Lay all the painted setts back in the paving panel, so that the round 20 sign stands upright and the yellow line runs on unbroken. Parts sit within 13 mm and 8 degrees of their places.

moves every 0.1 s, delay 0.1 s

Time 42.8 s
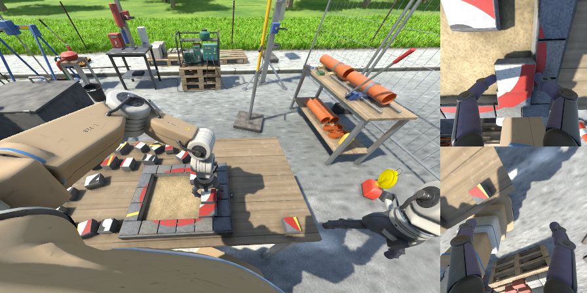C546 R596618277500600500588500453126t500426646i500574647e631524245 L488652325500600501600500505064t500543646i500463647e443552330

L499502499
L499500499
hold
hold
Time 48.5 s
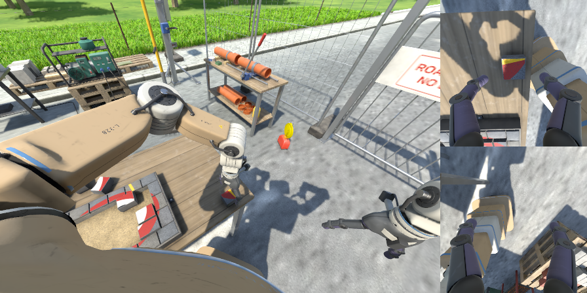C546 R596618277500600500588500453126t500426646i500574647e631524245 L511646326500600500555500417092t500555646i500446646e466545325

L498517499501500500500t500485500i500513500
L498520499t500488500i500513501
L498520499500501500500i500513501
L498516499i500512500
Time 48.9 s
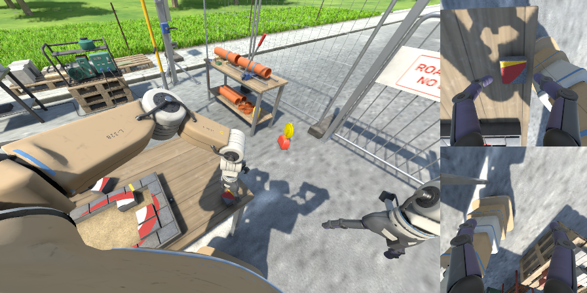C546 R596618277500600500588500453126t500426646i500574647e631524245 L510653326500600500555500417069t500542646i500457647e467550324

L498511499t500498500i500505500
L499505499t500491500i500506500
Lt500492499i500511498
Lt500483496i500528492
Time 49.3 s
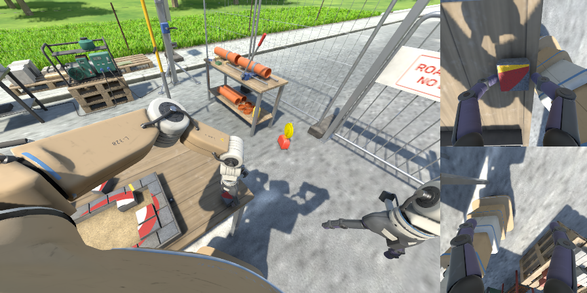C546 R596618277500600500588500453126t500426646i500574647e631524245 L510658326500600500555500416055t500538646i500466647e468554323

Lt500478493i500536486
Lt500479494i500532488
Li500531489
Lt500481496i500528491
Lt500483496i500526492
Lt500484497i500525493
Li500524493
L499497500t500485497i500523494
hold
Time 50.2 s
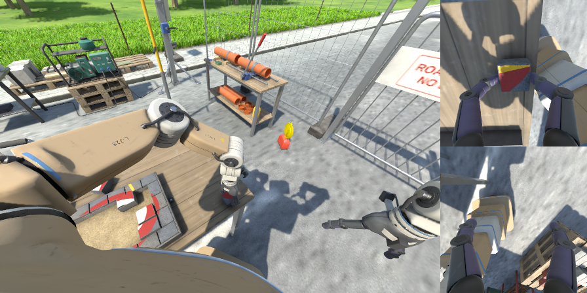C546 R596618277500600500588500453126t500426646i500574647e631524245 L510658326500600500555500416048t500534646i500470646e468554323

Lt500486497i500522494
hold
Lt500487497i500521494
hold
L498492499i500520495
L498483499
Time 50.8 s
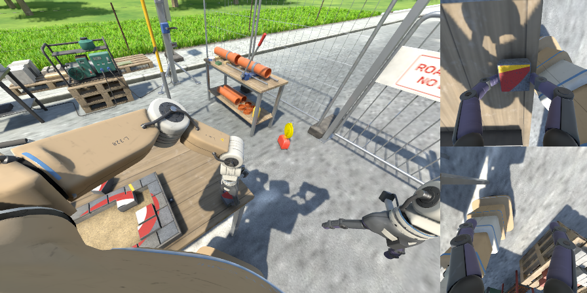C546 R596618277500600500588500453126t500426646i500574647e631524245 L510658326500600500555500416048t500534646i500470647e468554323

L498471499500498500500t500488498
L498458499500496500500
L488455500500488500500
L471463500500476500500
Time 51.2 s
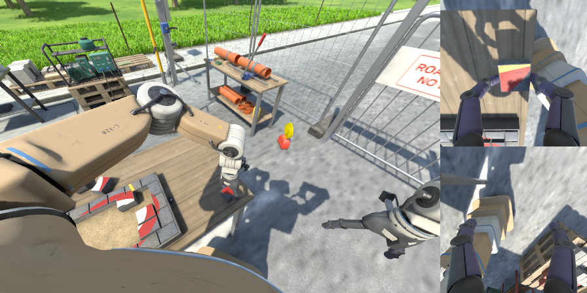C546 R596618277500600500588500453126t500426646i500574647e631524245 L510645326500600501559500419049t500535646i500470647e465546326

L456474501499465500500i500518495
L447485502499457500500t500488498i500517496
L445493501499454500500t500489498
L449497500499454500500e454502504
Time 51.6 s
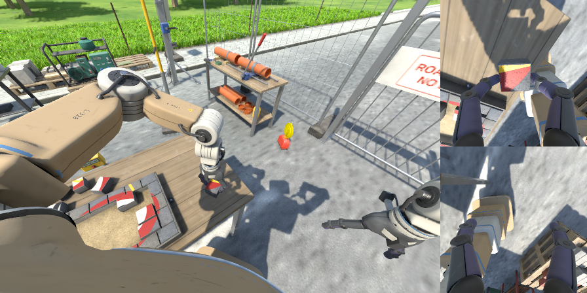C546 R596618277500600500588500453126t500426646i500574647e631524245 L491635327501600501592500461049t500535646i500470647e447540331

L451499501499453501500i500516496e456501500
L453499501499453501500
L454498501500453500500
L454499500500453500500
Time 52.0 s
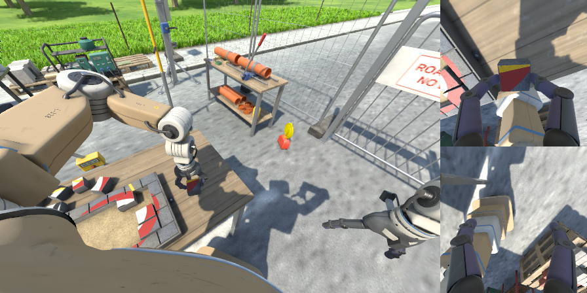C546 R597618277500600500588500453126t500426646i500574647e632524245 L471635327501600500596499529049t500535646i500470647e426541331

L455498501500453500500
L456498501499454501500
L455498501499454501500
L454498500500454500500e461497478
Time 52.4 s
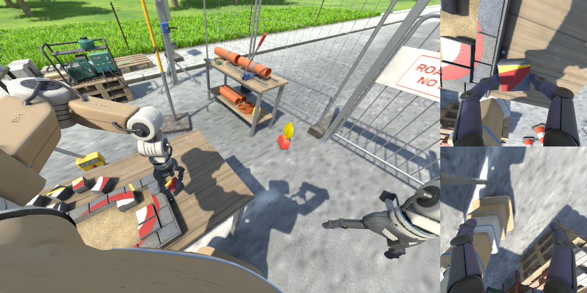C546 R597618277500600500588500453126t500426646i500574647e632524245 L452635328500600500554500584049t500535646i500470647e406542326

L451498501500453500500
L450498501500453500500
L448501501500456501500
L447504501500459501500
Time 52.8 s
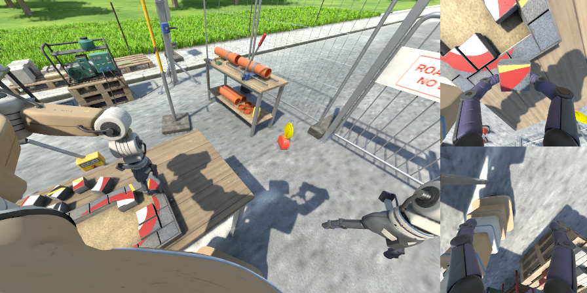C546 R597618277500600500588500453126t500426646i500574647e632525245 L430636329501600500487500599049t500535646i500470647e388542314

L455506501500467500500
L467507500500477500500
L482505500500488501500
L493501499500495501500
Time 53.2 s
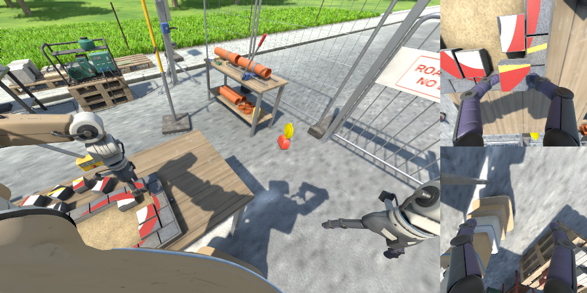C546 R597618277500600500588500453126t500426646i500574647e632525245 L413640329501600500447500585049t500535646i500470647e377542301

L500498499
hold
hold
hold
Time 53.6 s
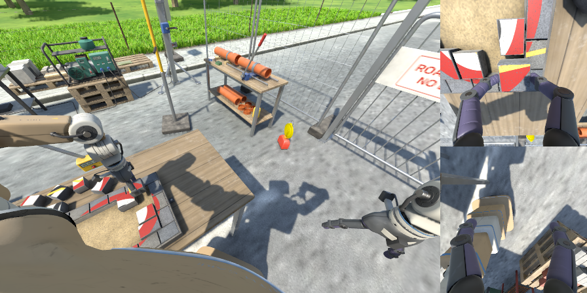C546 R597618277500600500588500453126t500426646i500574647e632525245 L412640330500600500445500583049t500535646i500470647e377542301

hold
L503498499
hold
hold
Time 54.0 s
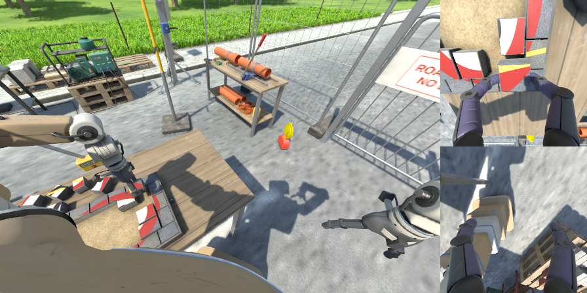C546 R597618277500600500588500453126t500426646i500574647e632525245 L413641330500600500445500583049t500535646i500470647e377542301

hold
L501502498
L501507497
L501512498
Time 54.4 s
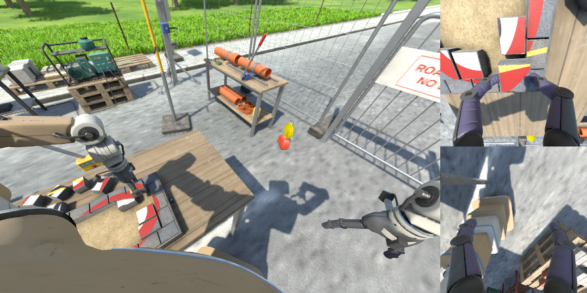C546 R597618277500600500588500453126t500426646i500574647e632525245 L413642329500600500445500583049t500535646i500470647e377543301

L501515499
L501515498
L501513498
L500510499
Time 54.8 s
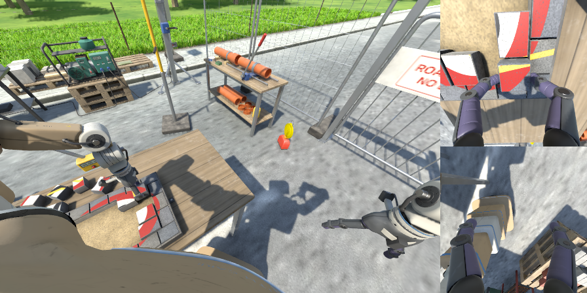C546 R597618277500600500588500453126t500426646i500574647e632525245 L413649329500600500445500584049t500535646i500470647e379545303

L500508499
L501505498
L501502498
L500500499
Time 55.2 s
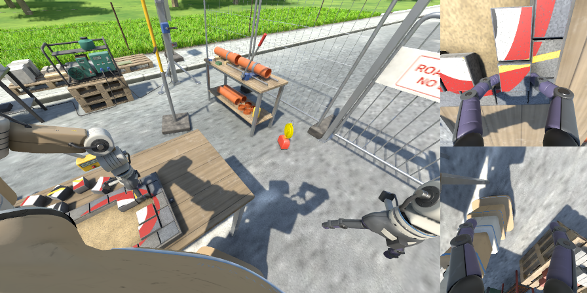C546 R597618277500600500588500453126t500426646i500574647e632525245 L413653329500600500445500583049t500535646i500470647e380547305

hold
R500499499
hold
Lt500493498i500512497
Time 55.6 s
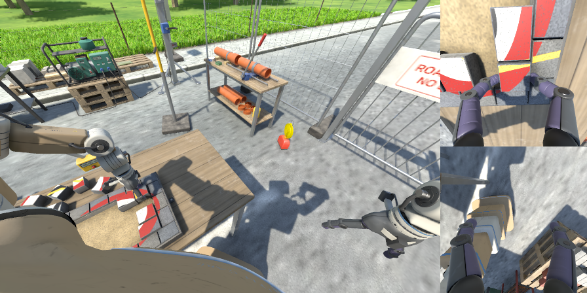C546 R597618277500600500588500453126t500426646i500574647e632525245 L413654329500600500445500583049t500535646i500469647e380547305

Lt500498499i500504499
L500496499t500501500i500499500
L501491499t500503500i500497500
L501485499t500505500i500495500
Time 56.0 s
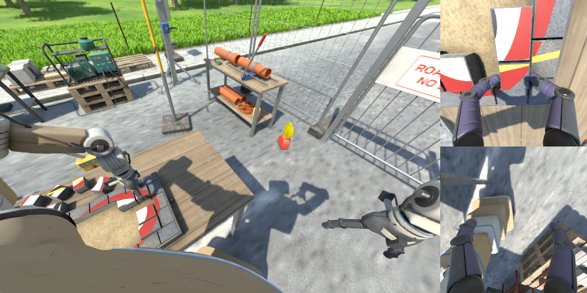C546 R597618277500600500588500453126t500426646i500574647e632525245 L413653329500600500445500583051t500536646i500468647e380547305

L500476499t500516500i500483499
L500469499t500521500i500476499
L500471499t500515500i500480500
L501479499t500507500i500489500
